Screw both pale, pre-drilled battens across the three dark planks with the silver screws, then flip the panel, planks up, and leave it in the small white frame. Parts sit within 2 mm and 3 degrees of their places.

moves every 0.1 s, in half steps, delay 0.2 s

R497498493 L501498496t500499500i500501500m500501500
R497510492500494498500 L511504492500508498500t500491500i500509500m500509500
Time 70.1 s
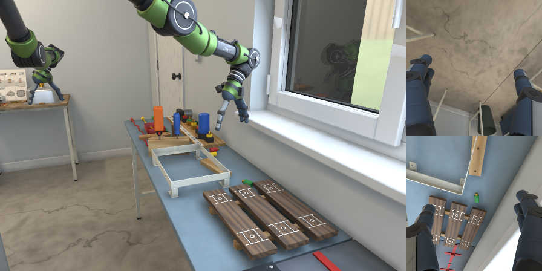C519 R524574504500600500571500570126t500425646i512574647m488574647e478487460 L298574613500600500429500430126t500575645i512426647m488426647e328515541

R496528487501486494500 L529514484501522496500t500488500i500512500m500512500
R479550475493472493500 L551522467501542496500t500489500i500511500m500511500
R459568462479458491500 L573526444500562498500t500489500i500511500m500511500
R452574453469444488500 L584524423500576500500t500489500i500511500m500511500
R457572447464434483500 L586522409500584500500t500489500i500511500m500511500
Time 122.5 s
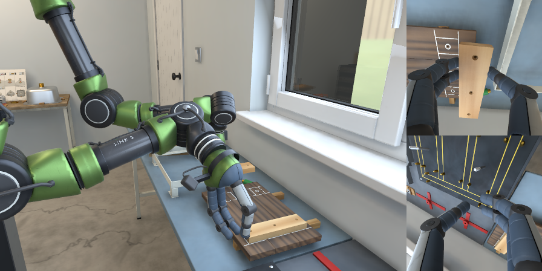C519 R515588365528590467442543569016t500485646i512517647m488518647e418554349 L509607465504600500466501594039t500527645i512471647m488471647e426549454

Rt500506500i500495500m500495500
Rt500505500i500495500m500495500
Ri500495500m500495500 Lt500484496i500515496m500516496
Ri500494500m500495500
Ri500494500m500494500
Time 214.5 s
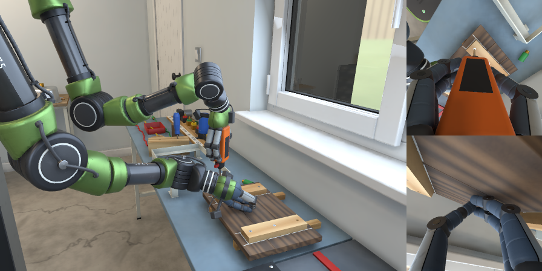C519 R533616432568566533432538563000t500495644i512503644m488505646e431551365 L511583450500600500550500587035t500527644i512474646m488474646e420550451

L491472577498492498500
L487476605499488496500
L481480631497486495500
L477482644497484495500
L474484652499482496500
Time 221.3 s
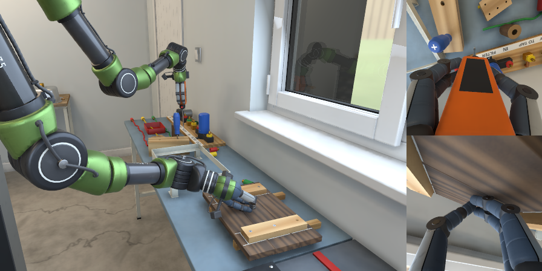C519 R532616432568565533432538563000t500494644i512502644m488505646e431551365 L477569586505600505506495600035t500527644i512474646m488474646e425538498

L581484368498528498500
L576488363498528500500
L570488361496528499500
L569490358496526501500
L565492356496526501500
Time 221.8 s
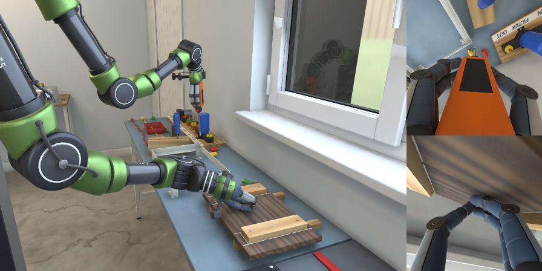C519 R532616432568565533432538563000t500494644i512502644m488505646e431551365 L494567559506600504526495597035t500527644i512474646m488474646e427543486

L565494356495526503500
L565496358495526503500
L567496358495528503500
L567500358495528503500
L570502361497528506500
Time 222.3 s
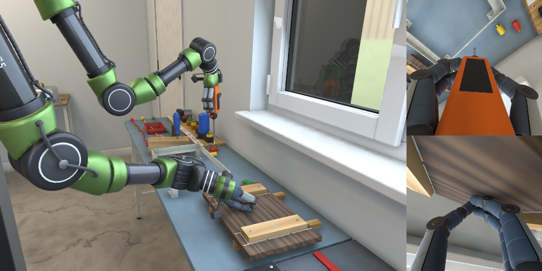C519 R532616432568565533432538563000t500494644i512502644m488505646e431551365 L511566524504600500547498588035t500527644i512474646m488474646e430546473

L574504361497528506500
L576504361499528506500
L578504364499528504500
L578504364499528504500
L578502364500528502500
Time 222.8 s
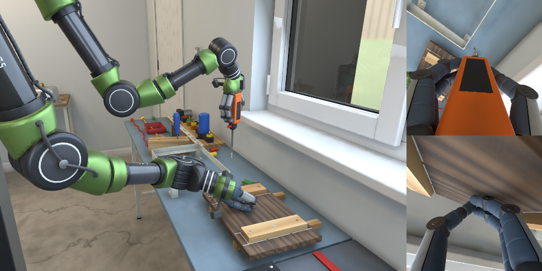C519 R532616432568565533432538563000t500494644i512502644m488505646e431551365 L527568495499600498564502577035t500527644i512474646m488474646e436544466

L576502363500530502500
L572500361500530500500
L568500360500532500500
L565498358500532498500
L561496355500532498500
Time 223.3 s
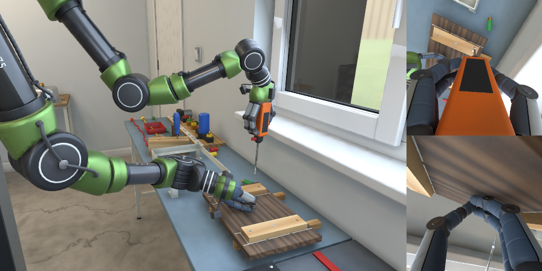C519 R532616432568565533432538563000t500494644i512502644m488505646e431551365 L544569464497600500580503560035t500527644i512474646m488474646e448538456

L555496354500532498500
L549496355499532496500
L540496360499530496500
L531498379499526496500
L522502404499522496500
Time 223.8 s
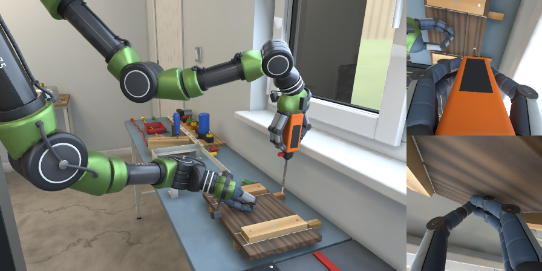C519 R532616432568565533432538563000t500494644i512503644m488505646e431551365 L559569428498600501593502536035t500527644i512474646m488474646e460527441

L513514439499514496500
Rt500502500 L505522468
L499518490498502498500
hold
L500498502
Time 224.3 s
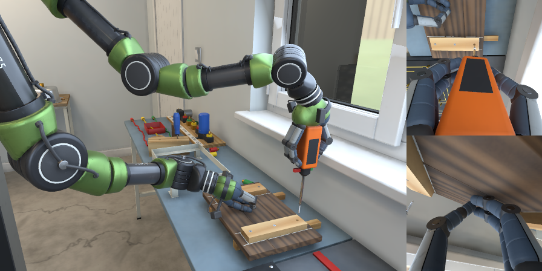C519 R533616432568565533432538563000t500494645i512503644m488505646e431551365 L562573414500600501597500526035t500527644i512474646m488474646e462523435

hold
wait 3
L498498502
L497498504
hold
hold
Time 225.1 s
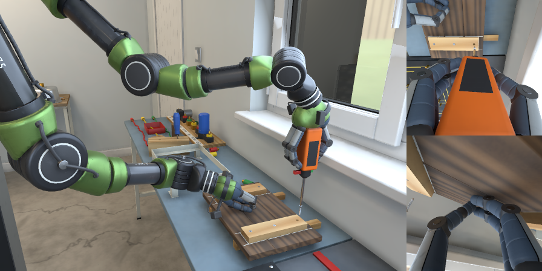C519 R533616432568565533432538563000t500495645i512503644m488505646e431551365 L562573414500600500597500526035t500527644i512474646m488474646e462523435

hold
L496498499
L493502503500502500500
L491508505
L493512505
L495514503
L498512502
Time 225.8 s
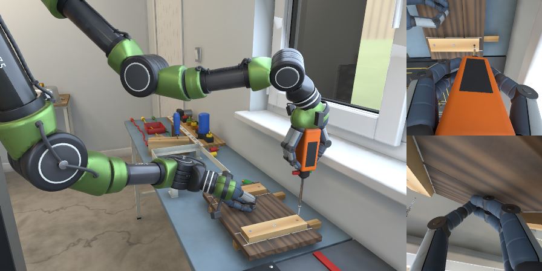C519 R533616432568565533432538563000t500495645i512503644m488505646e431551365 L562574415500600500597500525035t500527644i512474646m488474646e462524435

L498512500
Ri500503502 L498512500
L498514500
L498514500
L498512500
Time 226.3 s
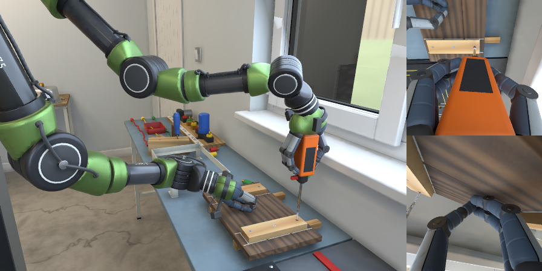C519 R533616432568565533432538563000t500495645i512503644m488505646e431551365 L561579415500600500597500525035t500527644i512474646m488474646e461524436

L498512500
L498512500
L498512502
L498512502
L498514502
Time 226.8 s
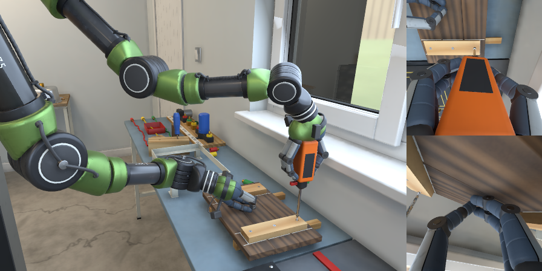C519 R532616432568565533432538563000t500495645i512503644m488505646e431551365 L561582415500600500597500525035t500527644i512474646m488474646e461524436

L498518502
L495520503
L493522503
hold
L492522501
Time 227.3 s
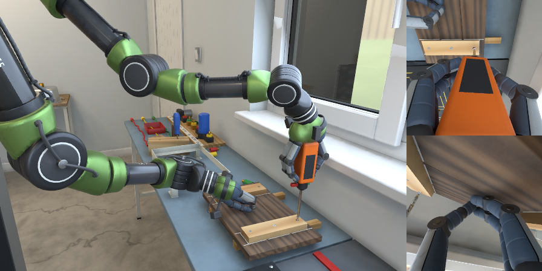C519 R532616432568565533432538563000t500495645i512503644m488505646e431550366 L562583415501600500597499525035t500526644i512474646m488474646e462523436

L494522499
L494524499
hold
hold
L496522499
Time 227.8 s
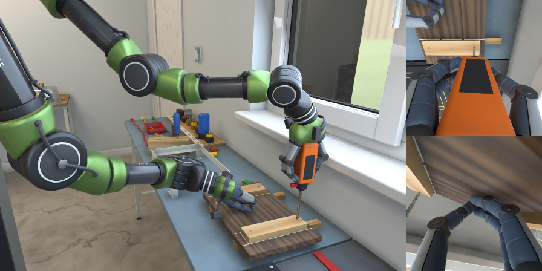C519 R532616432568565533432538563000t500495645i512503644m488505646e431550366 L562583415500600500597500525035t500526644i512474646m488474646e462523435

L496522501
L496522501
L495522503
hold
L494522501
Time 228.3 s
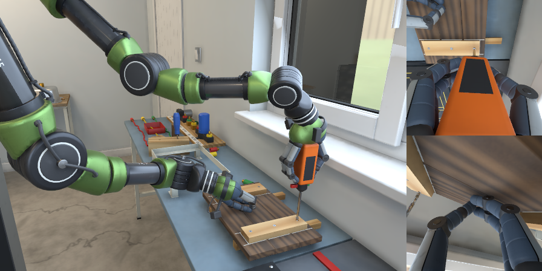C519 R532616432568565533432538563000t500495645i512503644m488505646e431550366 L562584415500600500597500525035t500526644i512474646m488474646e463523435

hold
hold
hold
hold
hold
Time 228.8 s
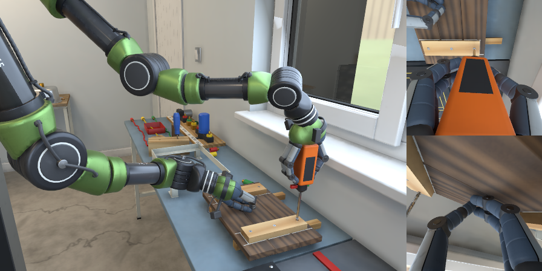C519 R532616432568565533432538563000t500495645i512503644m488505646e431550366 L562584415500600500597500525035t500526644i512474646m488474646e462523435

hold
hold
hold
L496518501
L496520501
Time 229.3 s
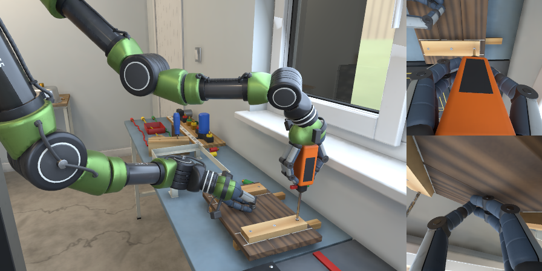C519 R532616432568565533432538563000t500495645i512503644m488505646e431550366 L562584415500600500597500525035t500526644i512474646m488474646e462523435

L496522501
L494524501
hold
hold
Ri500504501
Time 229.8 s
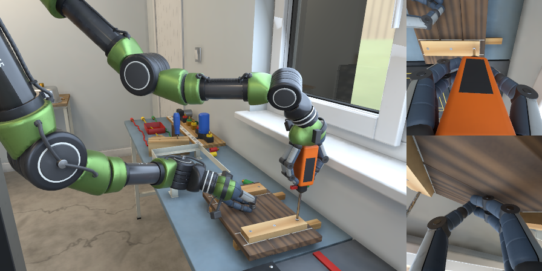C519 R532616432568565533432538563000t500495645i512503644m488505646e431550366 L562585415500600500597500525035t500526644i512474646m488474646e463523435

L496524501
Rt500501499
hold
L493524503
hold
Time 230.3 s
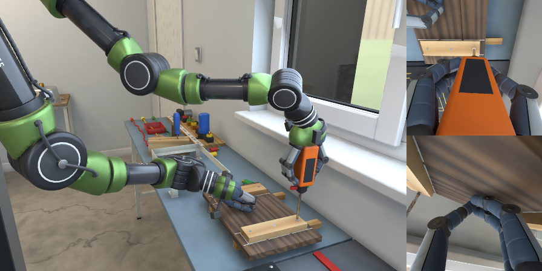C519 R532616432568565533432538563000t500495645i512503644m488505646e431550366 L562585415500600500597500526035t500526644i512474646m488474646e463522435

hold
hold
L494522501
Ri500503502
hold
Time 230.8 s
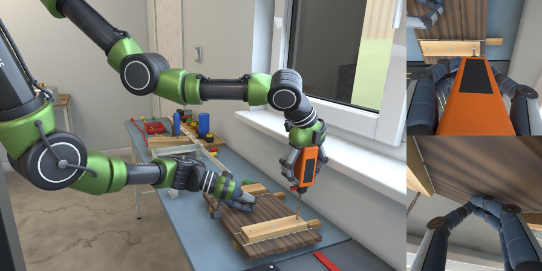C519 R532616432568565533432538563000t500494644i512503644m488505646e431550366 L562585415500600500597500526035t500526644i512474646m488474646e463523435

hold
R498490498t500497502i500508504m500504502 L494508501
R498476498t500472508i500531509m500527507 L494492501
R500464500t500443505i500556506m500549505 L496478501
R498460500t500438499i500555501m500556501 L496464501
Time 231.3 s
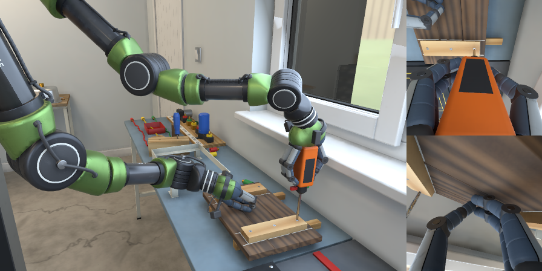C519 R532615432568566533432538563006t500488647i512511648m488511648e430551365 L561585415500600500597500526035t500527644i512474646m488474646e462523436

R498460498502500502500t500454493i500551495m500547494 L496452501499500496500
R505462491505502507500i500549486 L495450505497498492500
R527464478517506521500t500492497i500528490m500513496 L496462528492488475500
R548472460529508535500i500506497 L490476555488480460500
R569476443542506548500i500492503 L469482592483474451500
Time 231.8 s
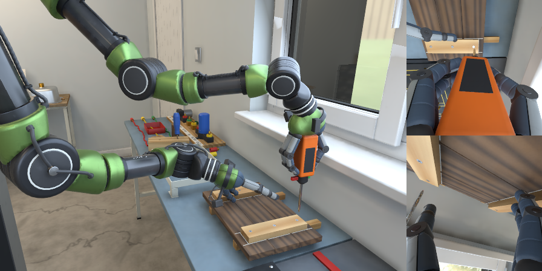C519 R534606430565568535431532566126t500425646i512583643m488573647e429552361 L562576417506600498596495528035t500527644i512474646m488474646e458528437

R582478433549502555500 L447478620482470453500
R590486424552500560500i500495502 L428476635485470462500
R590494422552500562500 L418476636488472472500
R577496430547500555500 L410478633490474482500
R560494446540502544500 L407480628493476491500
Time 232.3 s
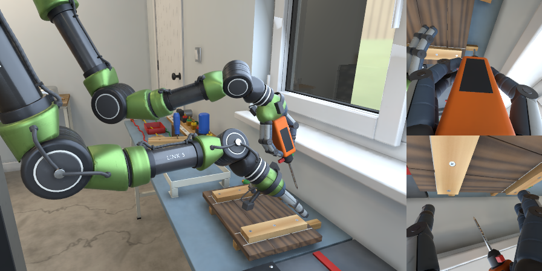C519 R550603417538573557431482570126t500424646i512575646m488574647e437550359 L553573439537592492583471548035t500526644i512474646m488474646e437544448

R535506467527502526500 L402480623494476497500
R514520484 L396482620495476503500
R501520496503500505500 L390486618495476507500
R498510500 L387488613494476511500
L383492609494476515500
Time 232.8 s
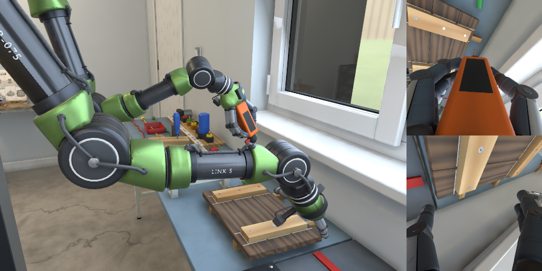C519 R561606408520565573440449562126t500424646i512575647m488574647e456544357 L528569471543590494569471566035t500526644i512474646m488474646e411553457

L382496604493478519500
L379498600493478523500
L375500597490480527500
L373502595490480529500
L371504595488480531500
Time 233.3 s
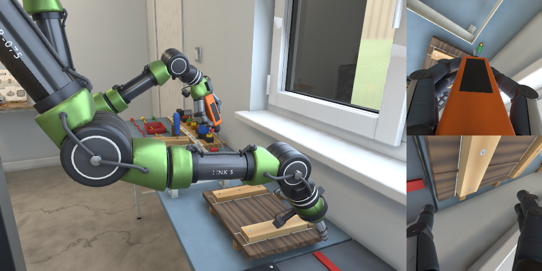C519 R561606408520565573440449562126t500424646i512575647m488574647e457543357 L504568493533594496561483578035t500526644i512474646m488474646e400554457

L373506595485478532500
L377506600483476532500
L385506609484472530500
L394504618486468528500
L407502628488462525500
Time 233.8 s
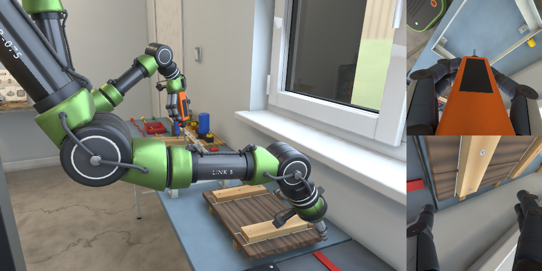C519 R561606408520565573440449562126t500424646i512575647m488574647e457543357 L472570517510599487545507589035t500527644i512474646m488474646e400554459

L416500637495458520500
L429498645502452516500
L441496647510450514500
L454494641517450510500
L466496626521456507500
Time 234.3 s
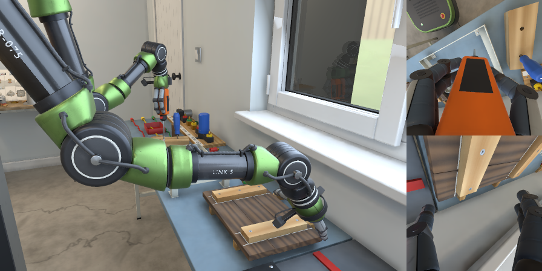C519 R561606408520566573440449562126t500424646i512575647m488574647e457543357 L454571548502599485511515598035t500527644i512474646m488474646e408551474

L478502600522466503500
L488510571518478503500
L495522538512488502500
L498530516
L500524502
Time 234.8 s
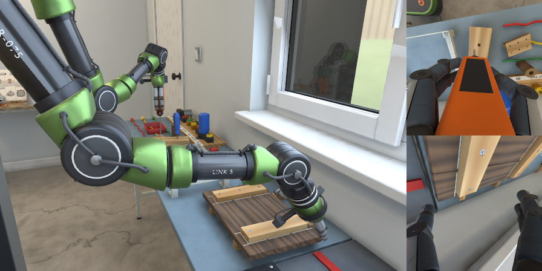C519 R561606408520566573440449562126t500424646i512575647m488574647e457543357 L449574570501600498486502599035t500527644i512474646m488474646e411548483

hold
hold
hold
L498496498
hold
L499496496
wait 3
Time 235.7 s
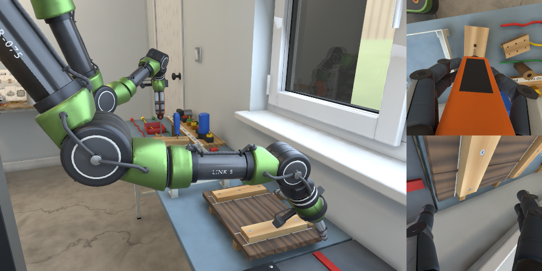C519 R561606408520566573440449562126t500424646i512575647m488574647e457543357 L449577570500600500485501599035t500527644i512474646m488474646e411549482

L490500497
L484504498
L482510497500498498500
L488512498
L494514499
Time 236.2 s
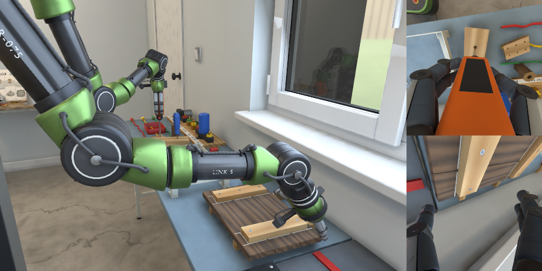C519 R561606408520566573440449562126t500424646i512575647m488574647e457543357 L448578570500600500485501599035t500527644i512474646m488474646e410549481

L498514500
L498518498
L498522498
L498524498
L498526498
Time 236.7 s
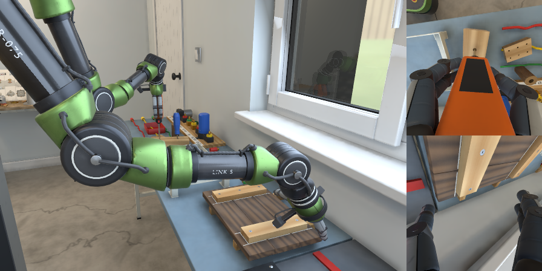C519 R561606408520566573440449562126t500424646i512575647m488574647e457543357 L447583570501600499485501599035t500527644i512474646m488474646e409550480

L497526495
L499524496
L498524498
L498524498
L498524498
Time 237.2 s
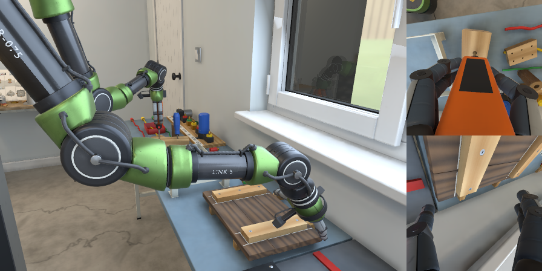C519 R561606408520566573440449562126t500424646i512575647m488574647e457543357 L447589570501600500485501599035t500527644i512474646m488474646e408550478

L498522498
L498518498
L498512498
L498506498
hold
